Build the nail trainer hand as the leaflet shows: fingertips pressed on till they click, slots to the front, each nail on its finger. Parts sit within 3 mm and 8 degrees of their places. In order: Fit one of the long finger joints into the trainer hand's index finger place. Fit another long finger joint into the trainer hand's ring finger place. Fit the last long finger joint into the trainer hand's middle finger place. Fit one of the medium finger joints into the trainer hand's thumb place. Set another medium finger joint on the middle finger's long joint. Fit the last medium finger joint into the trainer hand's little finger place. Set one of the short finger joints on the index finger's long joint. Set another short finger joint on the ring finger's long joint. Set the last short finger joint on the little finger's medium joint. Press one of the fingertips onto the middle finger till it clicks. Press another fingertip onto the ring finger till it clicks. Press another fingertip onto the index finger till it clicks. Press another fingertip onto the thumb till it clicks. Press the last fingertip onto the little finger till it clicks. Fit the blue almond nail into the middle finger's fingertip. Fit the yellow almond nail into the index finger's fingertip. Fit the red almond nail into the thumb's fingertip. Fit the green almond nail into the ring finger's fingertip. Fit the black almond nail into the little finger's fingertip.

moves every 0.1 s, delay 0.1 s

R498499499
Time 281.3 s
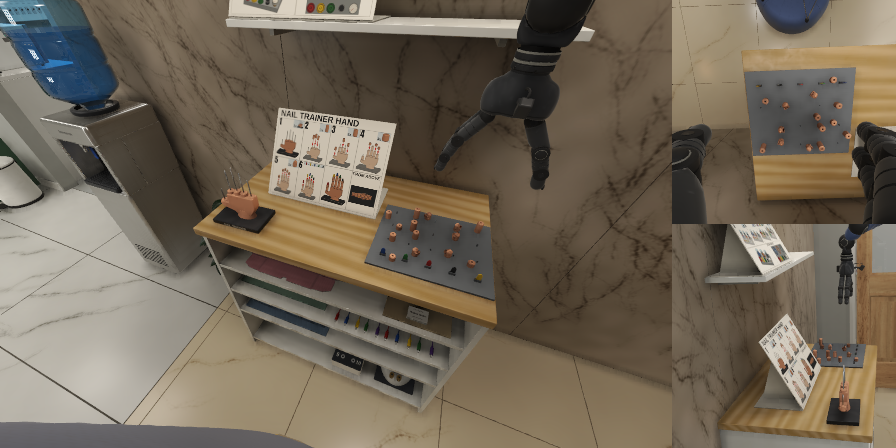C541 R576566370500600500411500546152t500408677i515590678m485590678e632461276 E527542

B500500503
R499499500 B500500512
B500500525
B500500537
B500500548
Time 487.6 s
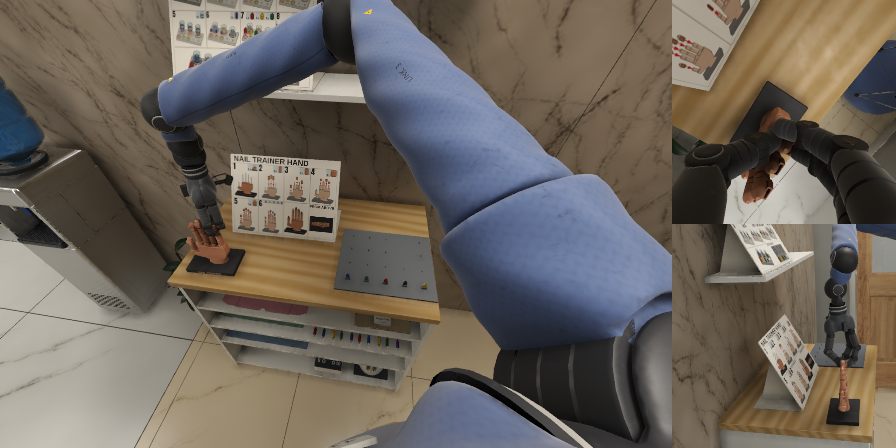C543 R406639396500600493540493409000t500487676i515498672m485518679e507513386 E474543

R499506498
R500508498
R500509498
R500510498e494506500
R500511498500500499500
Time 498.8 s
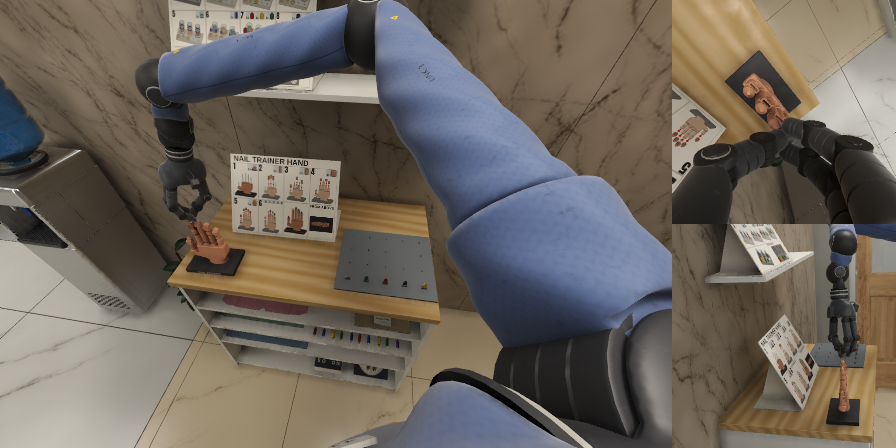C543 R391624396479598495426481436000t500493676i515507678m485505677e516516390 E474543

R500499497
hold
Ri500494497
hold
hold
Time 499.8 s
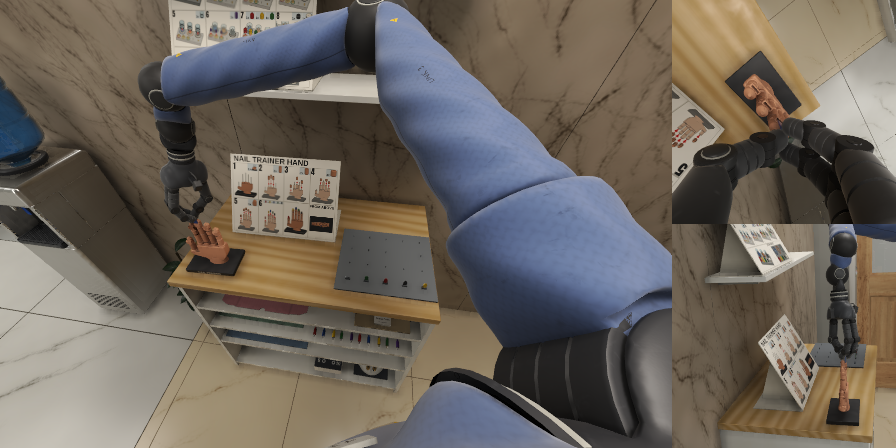C543 R392626396479598494428480434000t500493676i515507677m485505677e516517390 E474543

R500503499500501500500
hold
hold
Rt500504499i500495498m500497499
Rt500501500i500498500m500499500
Rt500499500i500501500m500501500
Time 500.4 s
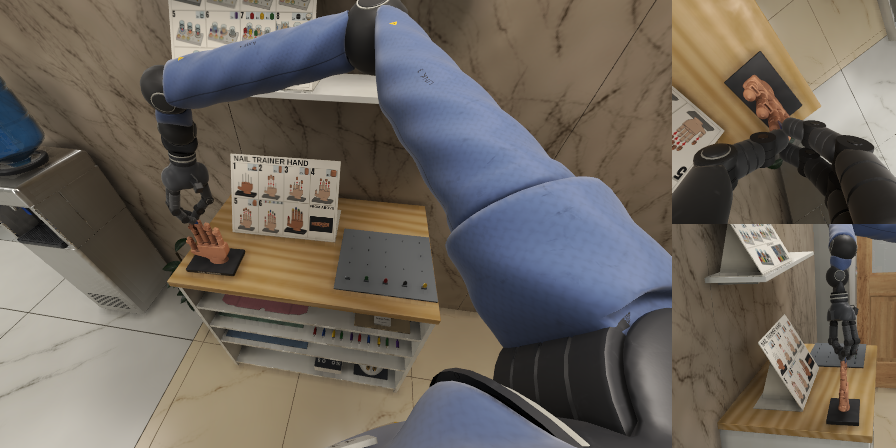C543 R392627396479598494427480435000t500493676i515507677m485506677e517518390 E474543

Rt500498500i500502500m500502500
Rt500496500i500503500m500503500
Rt500495500i500504499m500504499
Rt500490501i500507500m500506500
Rt500489501i500505500m500506500
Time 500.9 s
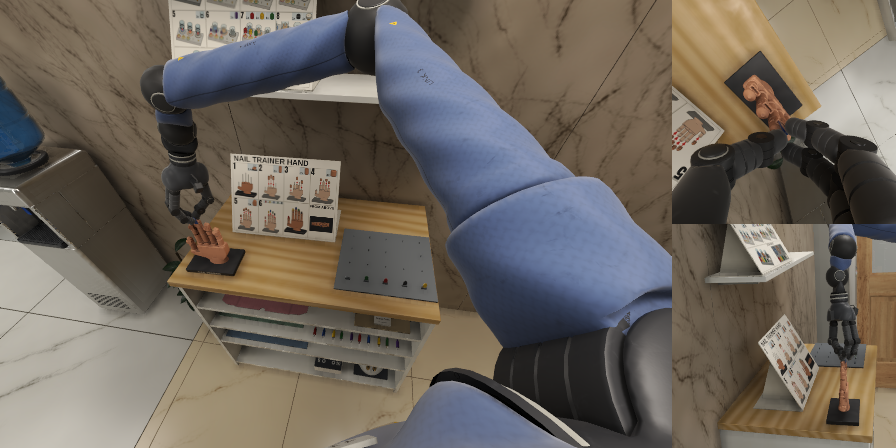C543 R392627396479598494427480435000t500491675i515511677m485510677e517518390 E474543

Rt500489502m500504501
Rt500495501
Rt500501501m500501501
Rt500503500
hold
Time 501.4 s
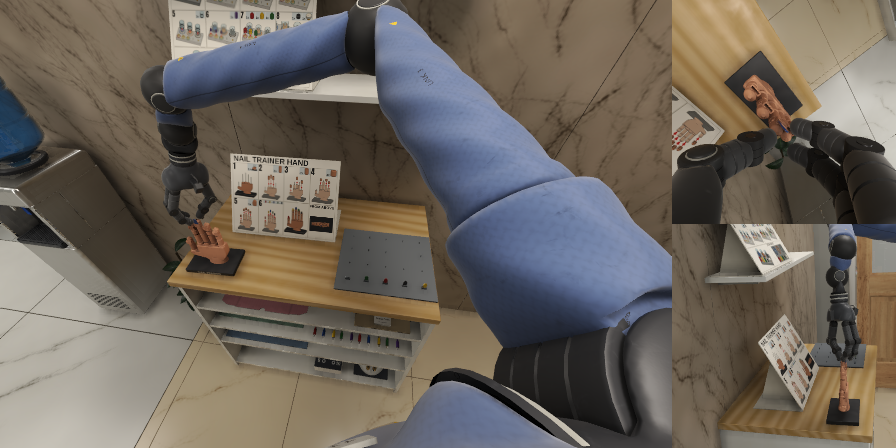C543 R392627396479598494427480435011t500481677i515516678m485515678e517518390 E474543

hold
hold
R500499500t500504500i500496500m500495500
Rt500505500
Rt500505500i500496500m500494500
Rt500505500i500495500m500495500
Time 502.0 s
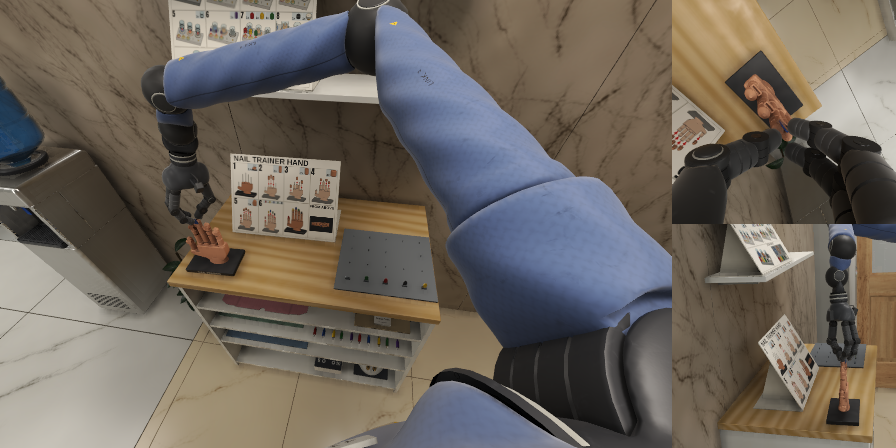C543 R392627396479598494427480435001t500487677i515512678m485510678e517518390 E474543

Rt500496500i500503500m500505500
hold
hold
hold
Rt500499500
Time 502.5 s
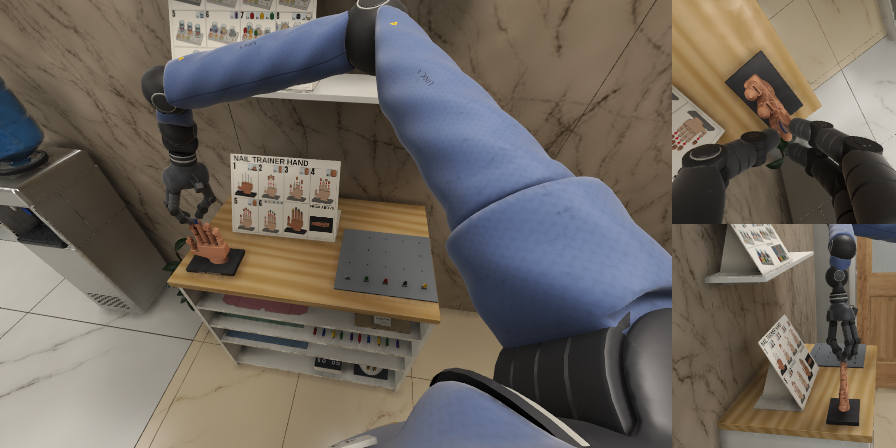C543 R392627396479598494427480435009t500483677i515515678m485515678e517518390 E474543

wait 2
R503493498t500498500i500502500m500502500
R509489497
R524491495
R539497492
R549504491499501500500e546502508
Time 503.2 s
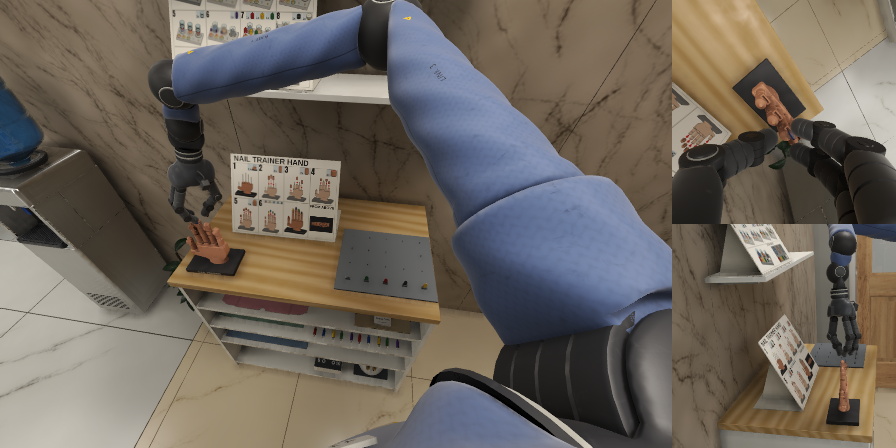C543 R400624395479598495427481435013t500482677i515517678m485517678e523516391 E474543

R552509490e547504507
R552512490e546506505
R552513490500501499500
R553513490
R553512490
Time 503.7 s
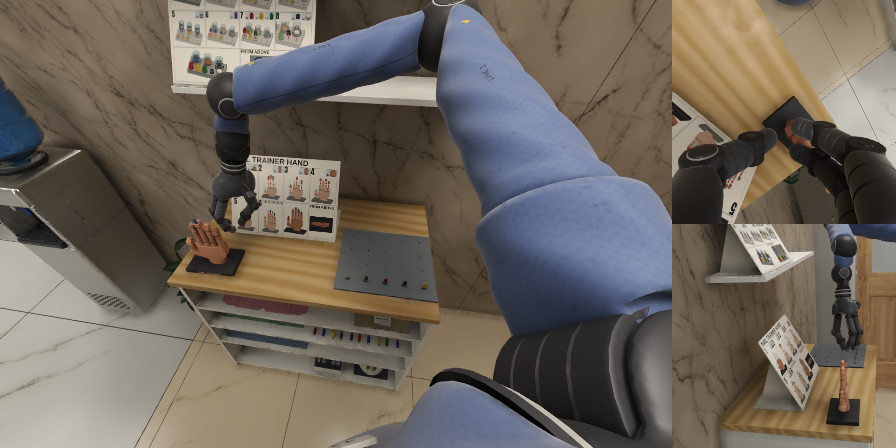C543 R430631391478598495426480436013t500481677i515517678m485517678e554519394 E474543

R553512490e549508498
R553512491499501499500e550508496
R553512491e551510494
R553512491e551511492
R552512490e552512490
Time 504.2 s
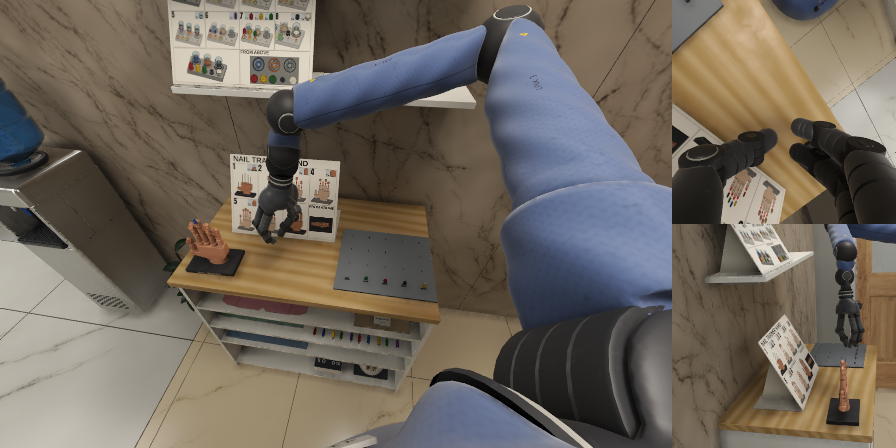C543 R456638387479598495425480437013t500481677i515517678m485517678e576522393 E474543

R552512490500501500500e552513487
R553512490e552513484
R553511490e552512481
R552512490500500499500
R552512491500501499500
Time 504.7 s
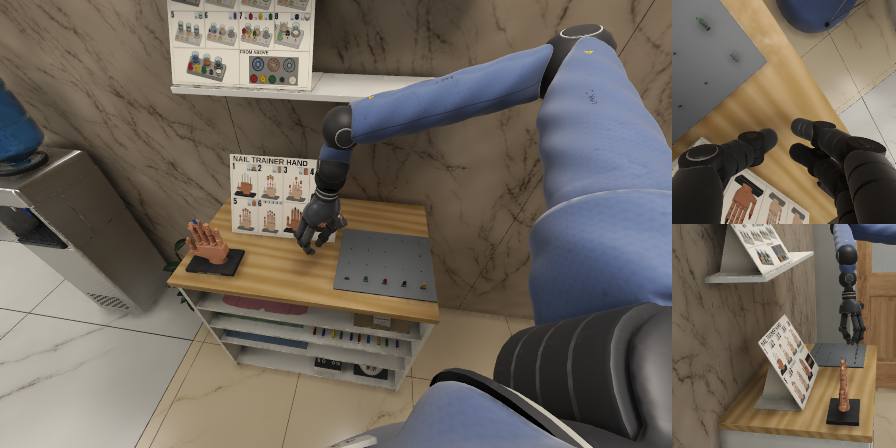C543 R488645382478597496424480438013t500481677i515517678m485517678e609529383 E474543

R553512491
R554513490e552515470
R553512490e552515467
R552511491500501499500e549517465
R552512491e548519462
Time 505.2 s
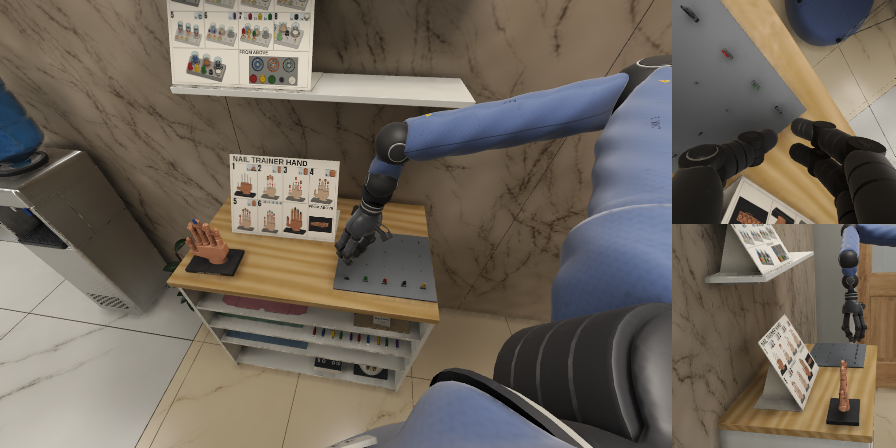C543 R516653378478598496424480439013t500481677i515517678m485517678e637538366 E474543

R552512491e548519458
R553513490500501499500e548521454
R553512491e546522451
R553512491e542522449
R552512491500501499500
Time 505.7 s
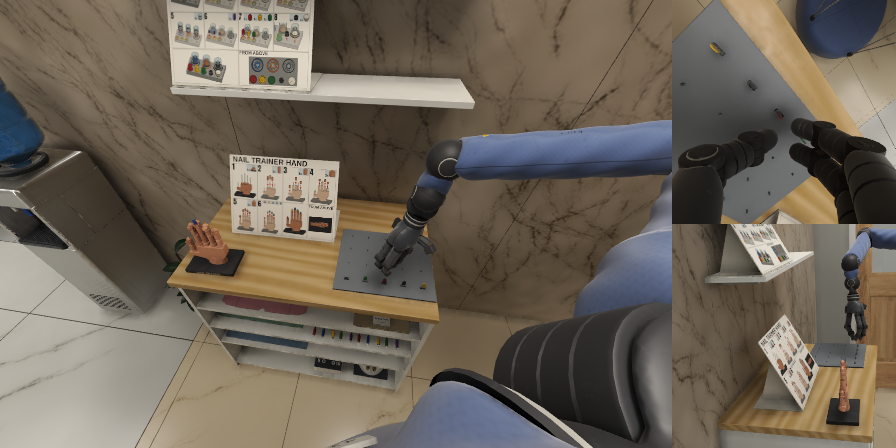C543 R545660374478598496423480440013t500481677i515517678m485517678e661549342 E474543

R551511491
R548511492
R535511493
R521511495
R508506498
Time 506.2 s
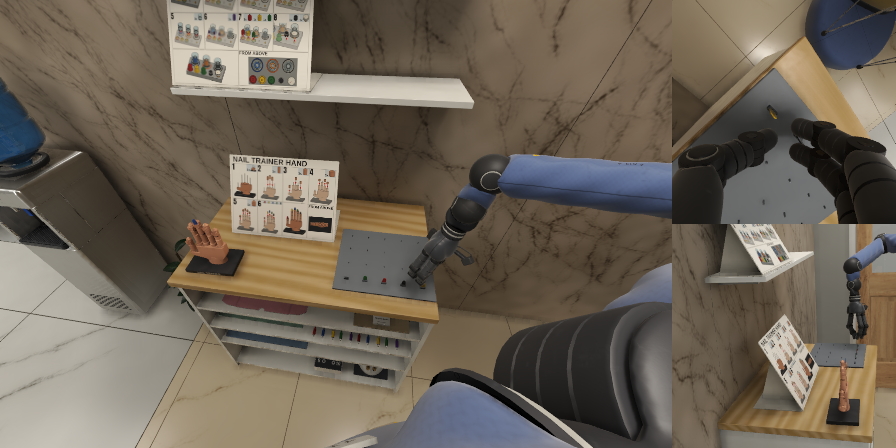C543 R565666371478597496422480440013t500481677i515517678m485517678e673557322 E474543

R501501500
hold
hold
hold
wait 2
R499498500
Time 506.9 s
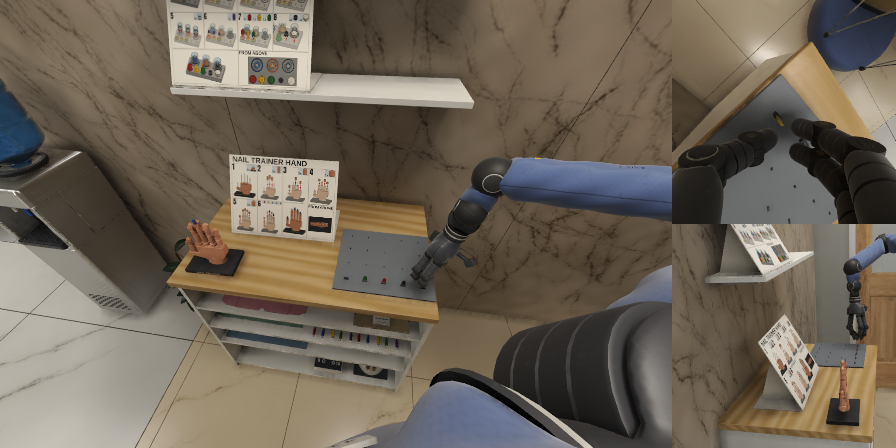C543 R567668371479598496422481440013t500481677i515517678m485517678e674558320 E474543

hold
hold
hold
R500504498501499500500
R501509498501498501500
R501511498
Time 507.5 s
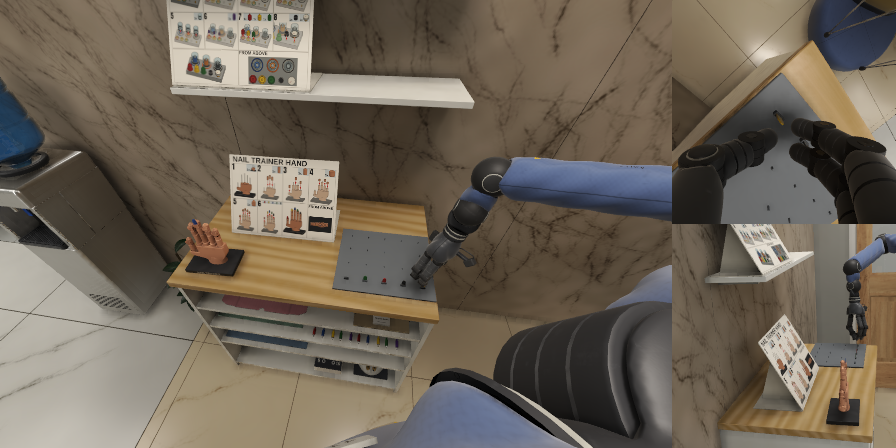C543 R567668372479598496423481440013t500481677i515517678m485517678e674558320 E474543

R500509498
R499505499
hold
hold
Rt500504500i500496500m500495500
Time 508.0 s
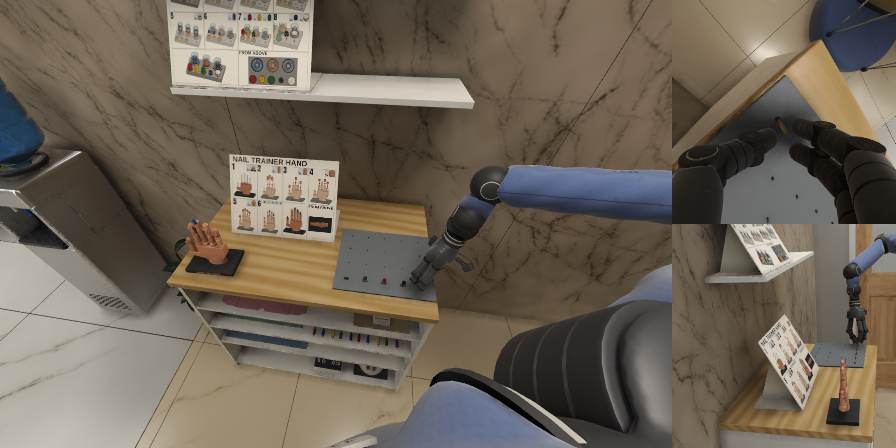C543 R567673371478597496423480439013t500481677i515517678m485517678e674558320 E474543

Rt500505500i500495500m500494500
Rt500505500m500494500
Rt500505500i500495500m500494499
Rt500505500i500495500m500494499
Rt500505500i500495500m500496500
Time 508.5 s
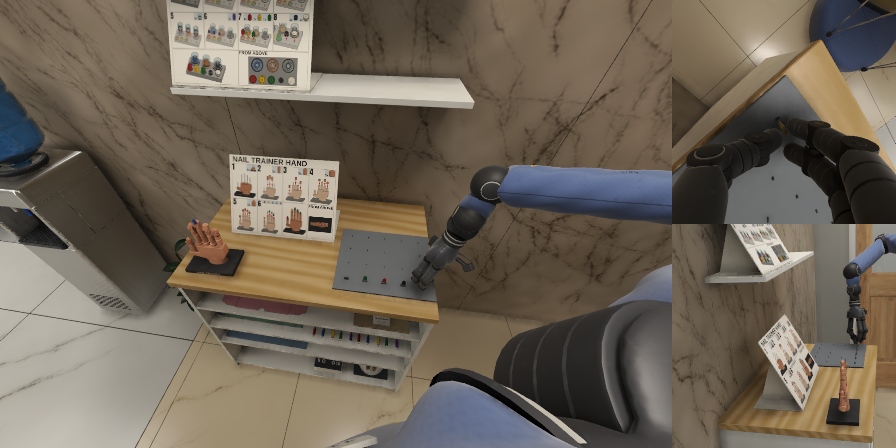C543 R567673371478597496423480439000t500489677i515510678m485509678e674558320 E474543

Rt500502499i500498499m500498499
Rt500505498i500496499m500496499
Rt500508497i500494498m500494498
R500497499t500507497
R499495499i500495498m500495498
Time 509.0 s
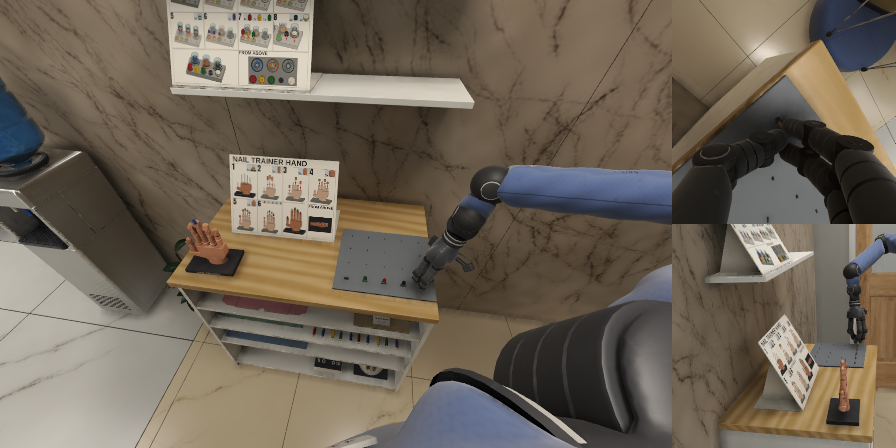C543 R567673371478597496423480439000t500493676i515507678m485505677e674558320 E474543

R499491499i500494497
R499488499
R499484499i500495498
R499482498
R499487499
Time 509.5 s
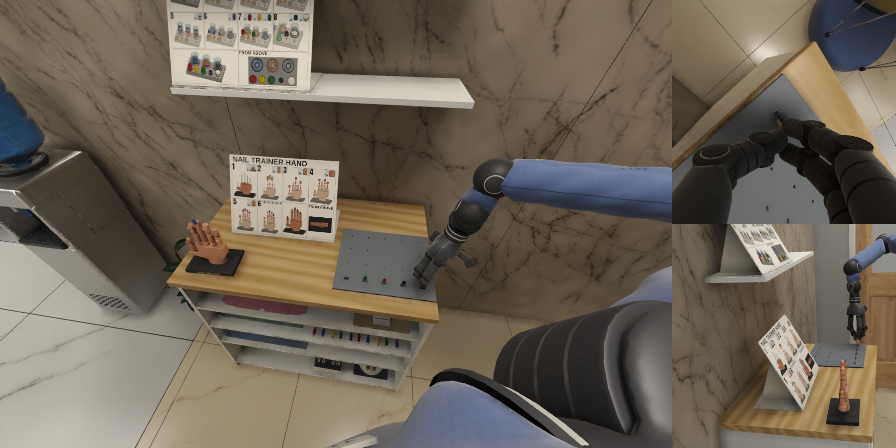C543 R567666371478597497423480439000t500493676i515507678m485505677e675558319 E474543

R500495499
hold
hold
R493493499
R484487501
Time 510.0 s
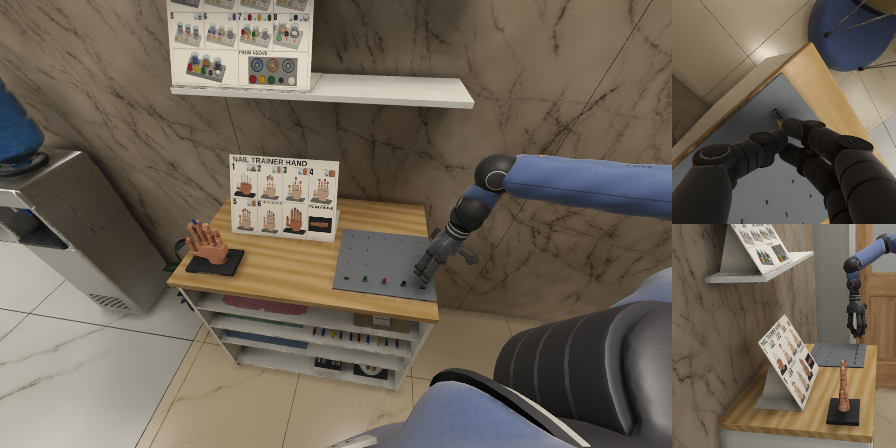C543 R566664371478597496423480439000t500493676i515507678m485505677e674558319 E474543

R469485503
R455486505
R447486506
R446485507500499500500
R446485506
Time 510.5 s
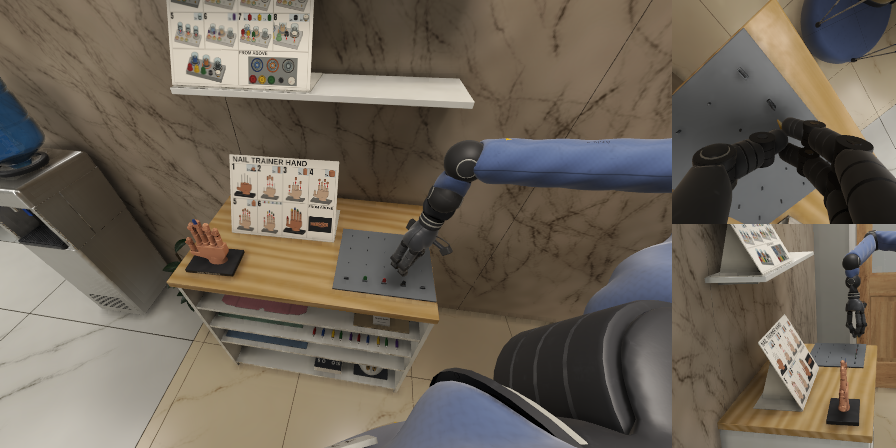C543 R546658374479598496423481439000t500493676i515507678m485505677e665552337 E474543

R446485506e461481546
R446485506e458479544
R447484507
R447485506
R446485506
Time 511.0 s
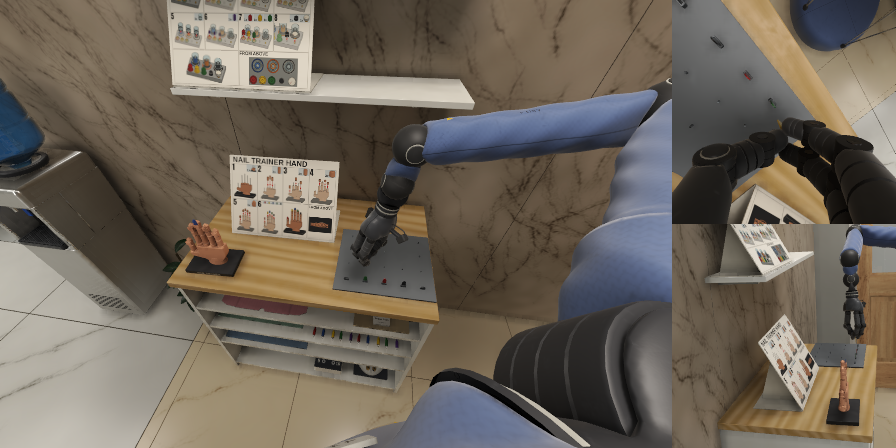C543 R515650378479598496424481438000t500493676i515507678m485505677e636540367 E474543

R446485506e454486532
R446485507e453484529
R446485507
R446485506
R447485506
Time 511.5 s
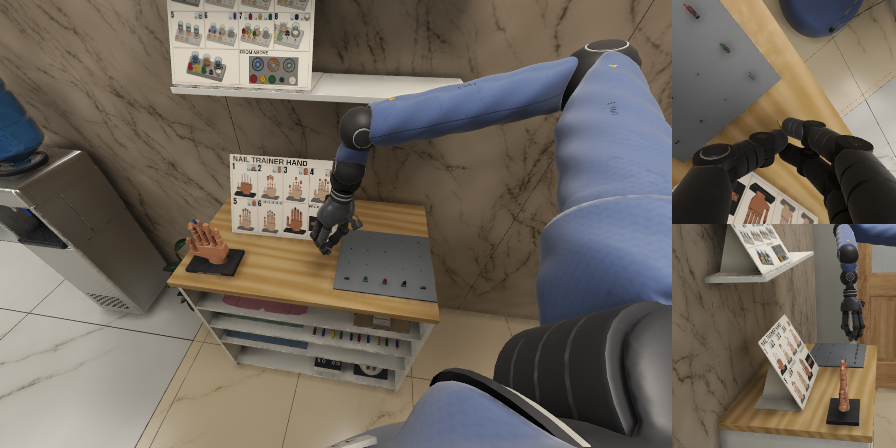C543 R486643382479598496424481438000t500493676i515507678m485505677e608532384 E474543

R447485507e452488518
R447485507500500500500
R446484506i500494498
R446485506
R446486507e451492510
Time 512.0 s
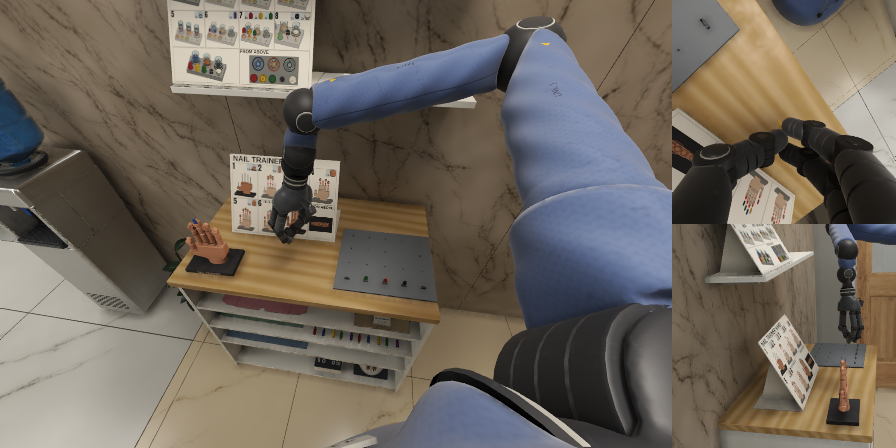C543 R458635386479598496424481438000t500493676i515507678m485505677e580525392 E474543

R446485507500499501500e453492508
R446484506e453494506
R447486506e452495504
R447486506e452495502
R446484507e451494500
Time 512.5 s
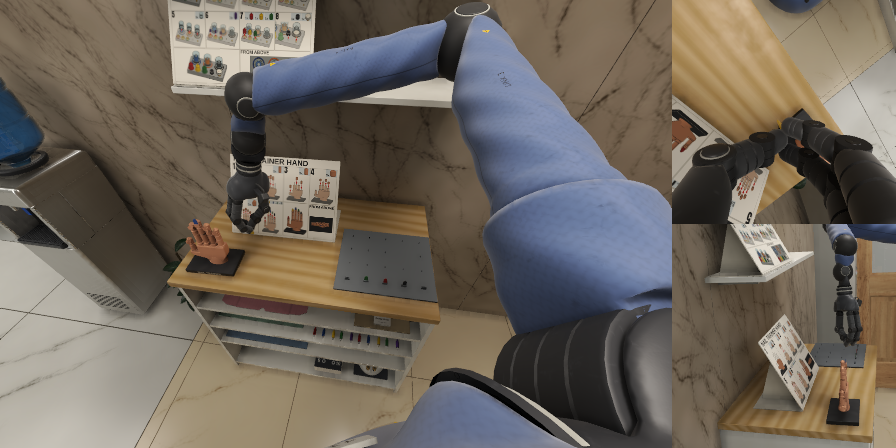C543 R429628390479598495424480438000t500493676i515506678m485505677e553521395 E474543

R446484507e450495498
R446485507t500506498e450495496
R447486506e450496494
R447486506e450496492
R449489506i500494497m500495498
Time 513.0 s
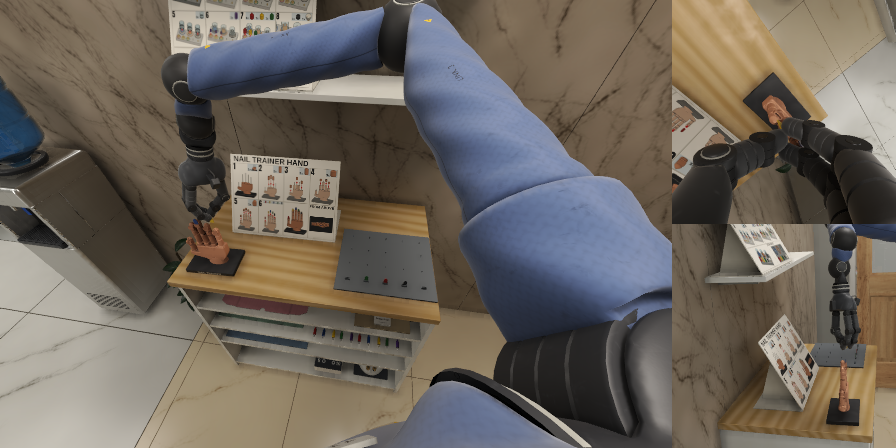C543 R403621394479598494424480438000t500493676i515507678m485505677e531517393 E474543

R459501505
R470514503
R483520501
R492518500
R498510500
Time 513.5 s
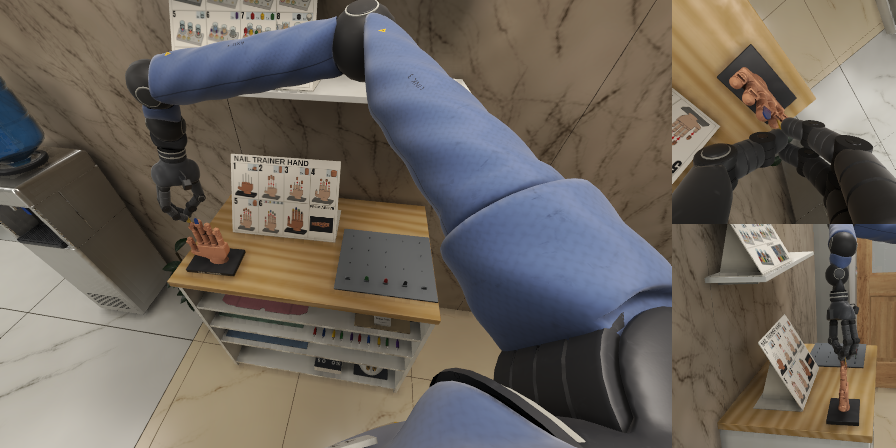C543 R386626396479598495424480438000t500493676i515506677m485505677e512520389 E474543

hold
R500498498
hold
hold
hold
hold
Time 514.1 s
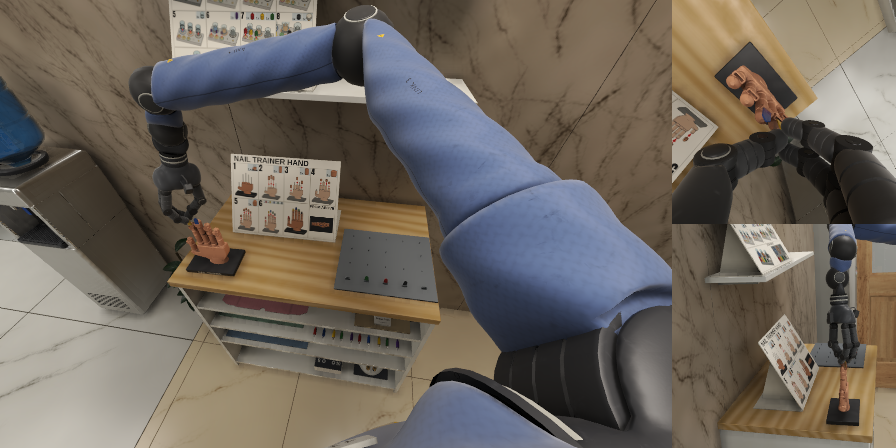C543 R386628397479598495424480438000t500493676i515506677m485505677e511522390 E474543

R500499498
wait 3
R500500498500501501500
R500502498500502502500
R500503499
R499504498
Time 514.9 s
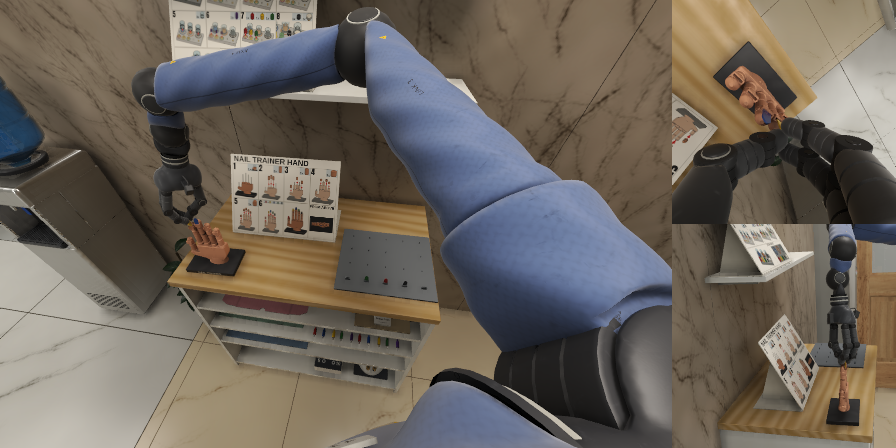C543 R386628397477597495424479439000t500493676i515506677m485505677e513524391 E474543

R499504498
R499504498
hold
R500500498
hold
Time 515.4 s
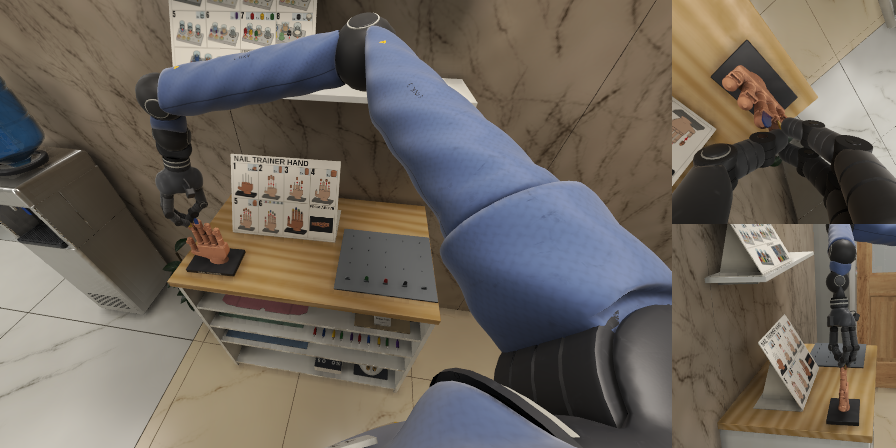C543 R386630396477597495424479439000t500493676i515506677m485505677e513525391 E474543

hold
Rt500503499i500497499m500497499
Rt500499500i500499500m500499500
Rt500498500i500501500m500501500
Rt500497500i500503500m500503500
Rt500496500i500504499m500504499
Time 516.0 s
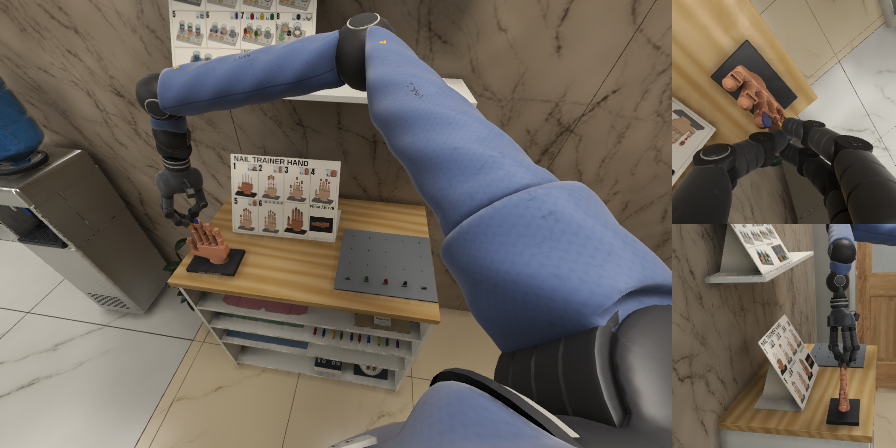C543 R386630396477597495424479439000t500492676i515507678m485505678e513525391 E474543

Rt500492501i500508500m500508500
Rt500490501i500508500
Rt500489502i500505501m500506501
Rt500490502i500501501
Rt500497501
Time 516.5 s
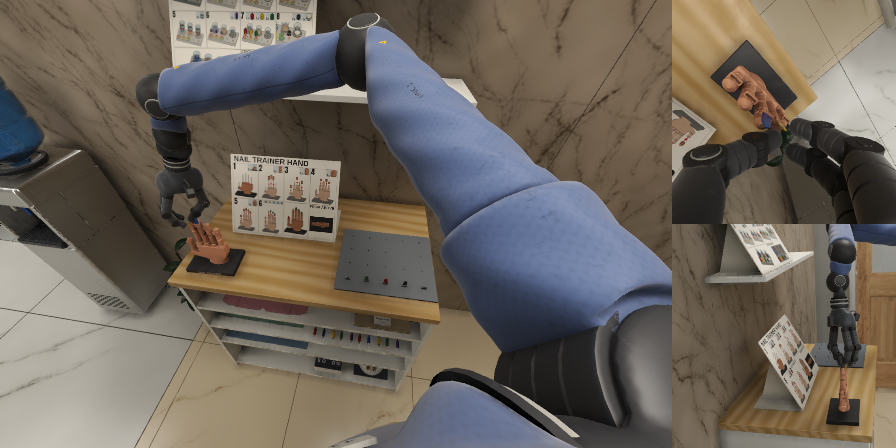C543 R386630396477597495424479439008t500484676i515516678m485514678e513525391 E474543

Rt500502500i500499500
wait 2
Rt500501500
R500499499
hold
R500499497
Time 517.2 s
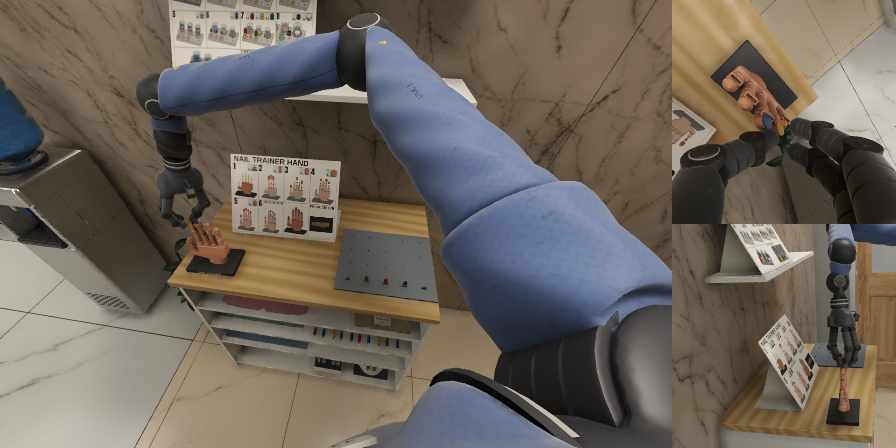C543 R386631397477597495424479439010t500483677i515515678m485515678e513525391 E474543

Rt500505500i500495500m500495500
hold
Rt500506500i500495500m500495500
R499499498t500506500i500494500m500495500
Rt500496500i500505500m500505500
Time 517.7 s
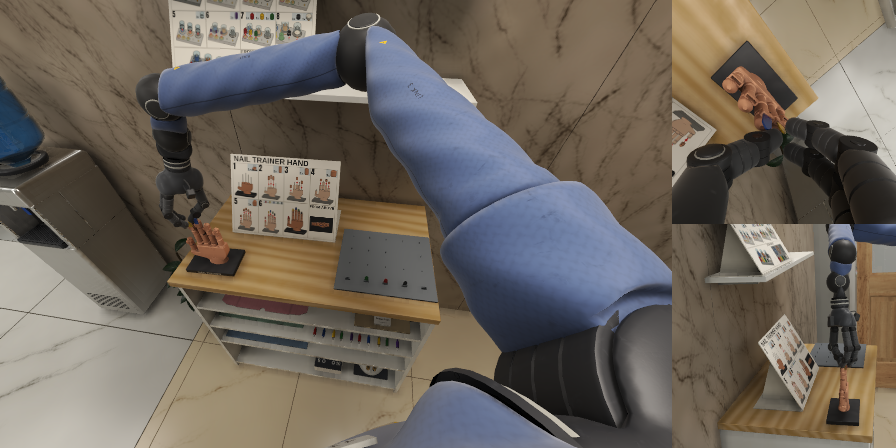C543 R386630396477597495424479439000t500487677i515510678m485510678e513525391 E474543

Rt500494499
Rt500494499i500506500
Rt500495499
Rt500497500
hold
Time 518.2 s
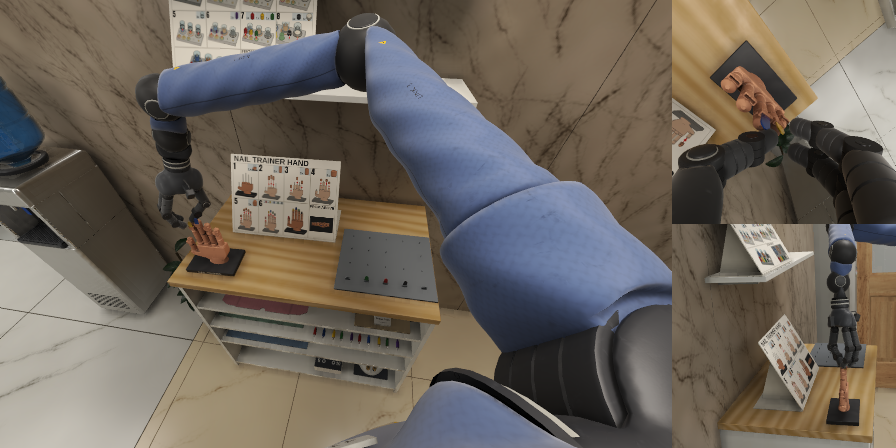C543 R386631396477597495424479439011t500482676i515515678m485515678e513525391 E474543

hold
hold
R500490498t500499501i500502500m500501500
R503482498e502489498
R516480496m500501500
R531485494t500501500m500501500
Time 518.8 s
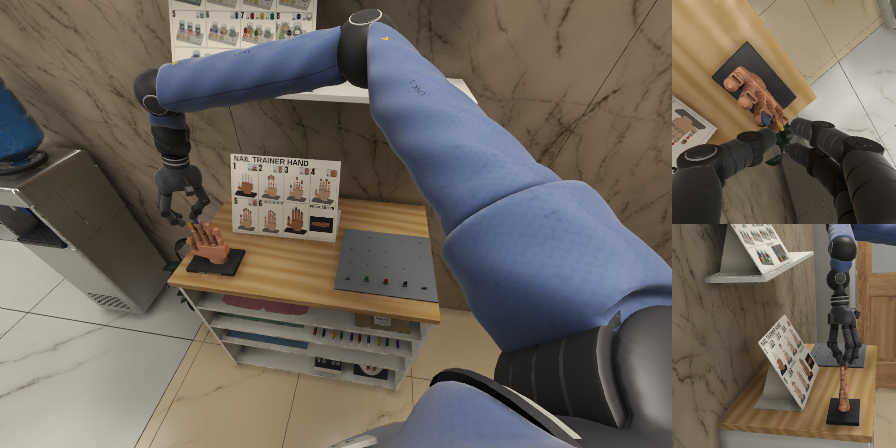C543 R387627396477597495424479439014t500480677i515516678m485516678e514522390 E474543

R545495493
R552505491
R554511491t500501500e550507508
R553514490500500499500e549507506
R553515490e547508504
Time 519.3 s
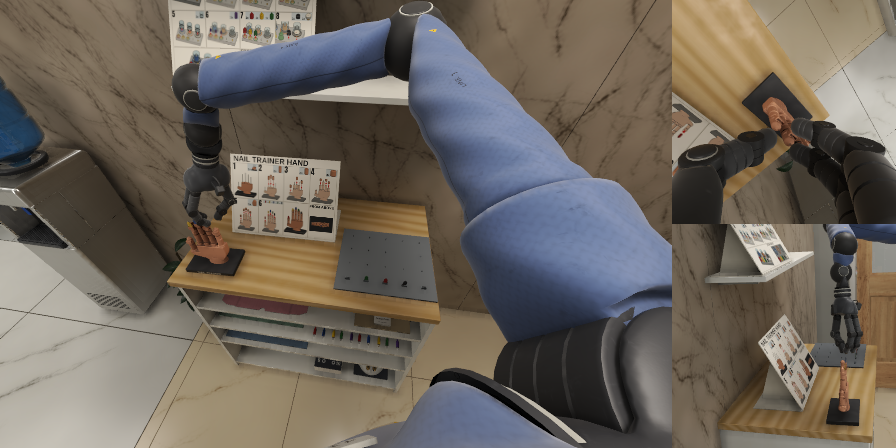C543 R413627392476597496424479439013t500481677i515517678m485517678e542522395 E474543

R553516490e547509502
R554516491e549510500
R554516491
R554515491499500499500
R553516491
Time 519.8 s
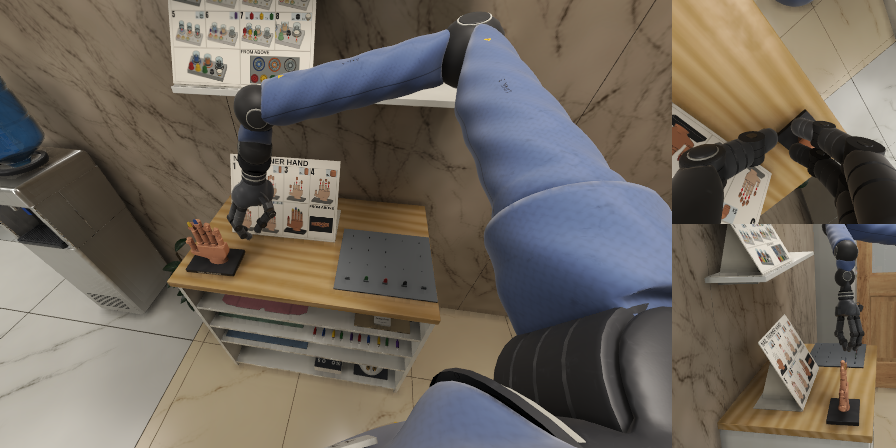C543 R442636388477597497423479439013t500482677i515517678m485517678e569527395 E474543

R553515491e550511492
R553515491e550509489
R553515491e551511487
R554516490e551515485
R554515491500500499500e553514482
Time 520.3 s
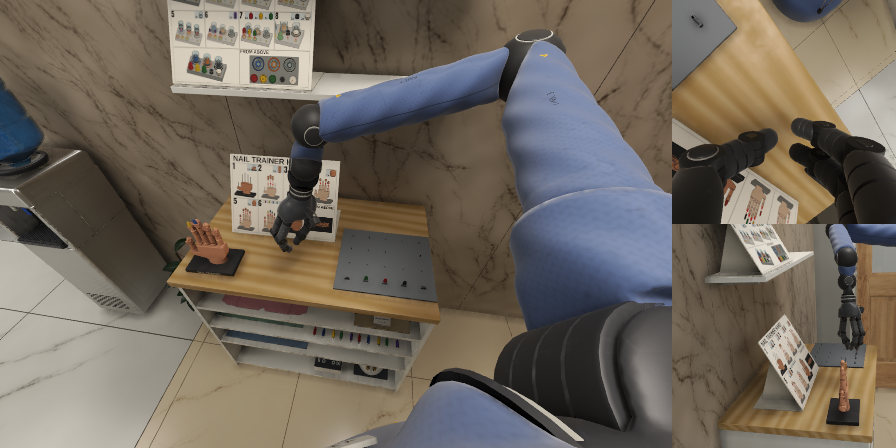C543 R468645385477597496423479439013t500482677i515517678m485517678e591531390 E474543

R553515491e550514480
R553515491e550514477
R553515491
R554516490
R553515491500500499500
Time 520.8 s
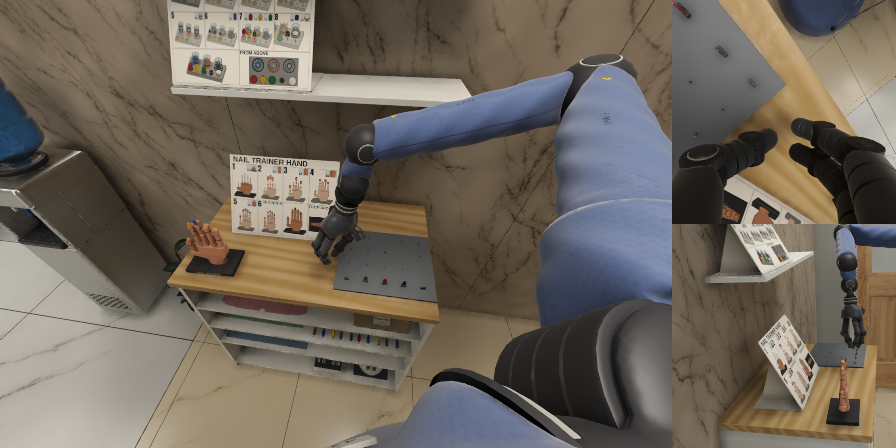C543 R500655380477597496423480439013t500482677i515517678m485517678e625541376 E474543

R553515491e547513466
R553515492
R552515491
R549515491
R536513494
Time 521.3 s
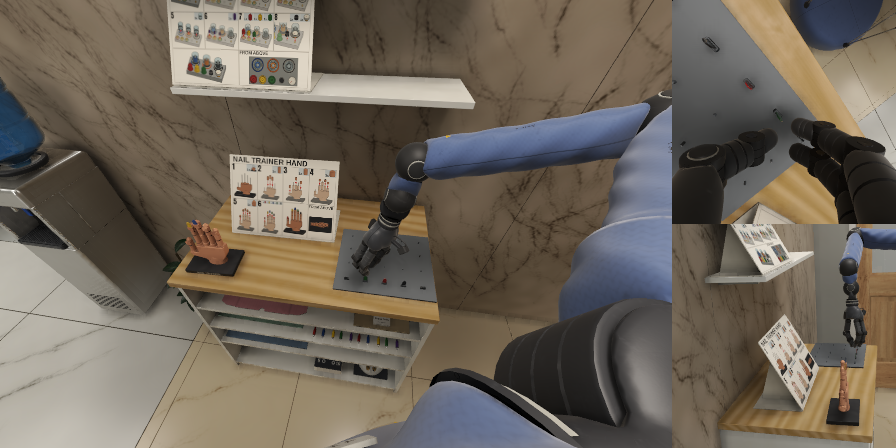C543 R526663377478597496423480439013t500482677i515517678m485517678e645547360 E474543

R522511496
R509506498
hold
hold
hold
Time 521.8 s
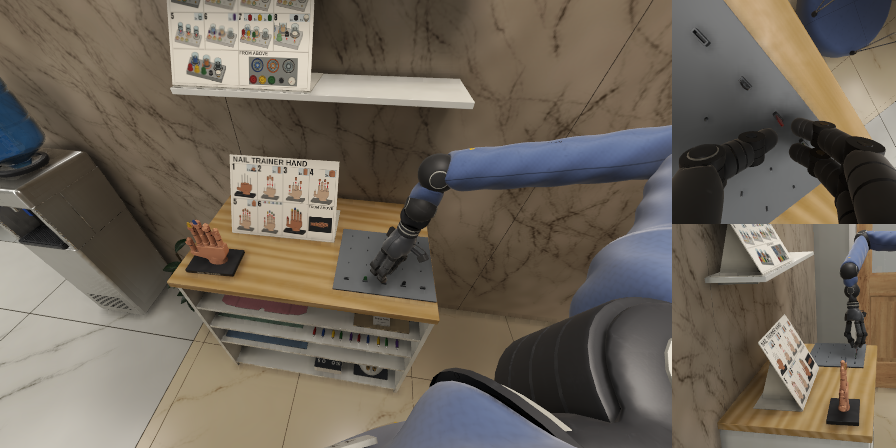C543 R537668375478597496423480439013t500482677i515517678m485517678e654550351 E474543

hold
hold
R500504498
R500510498501499499500
R500511499
R499509499
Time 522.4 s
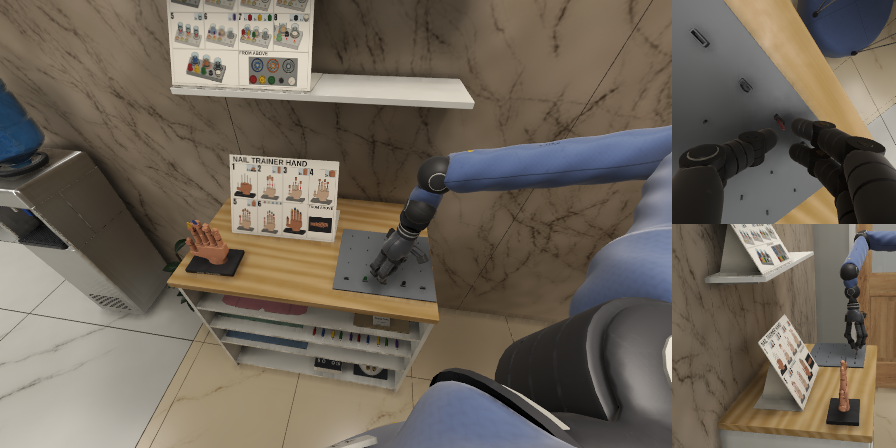C543 R537671375479598496424481438013t500482677i515517678m485517678e653551352 E474543

R499505498
hold
hold
Rt500505500i500495500m500496500
Ri500494500m500495500
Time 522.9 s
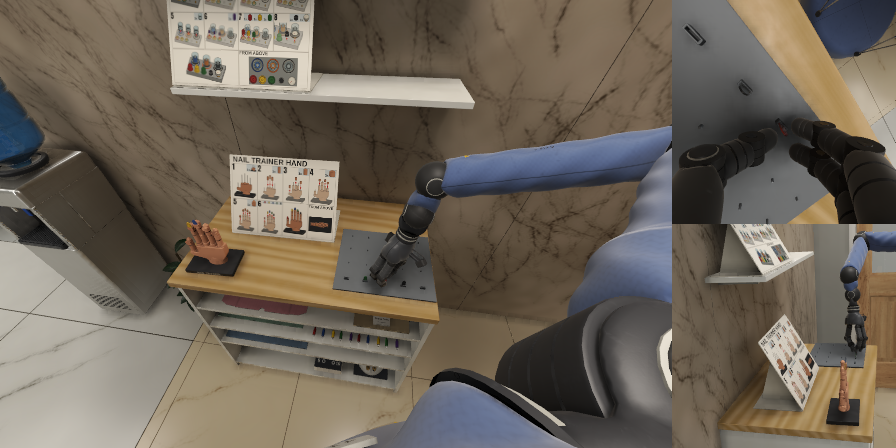C543 R537673375479598497424481438013t500482677i515517678m485517678e653552352 E474543

Rt500506500i500494500m500495500
Rt500506500i500494500m500495500
Rt500505500i500495500m500495500
Rt500501499i500498499m500499499
Rt500504498i500496498m500496498
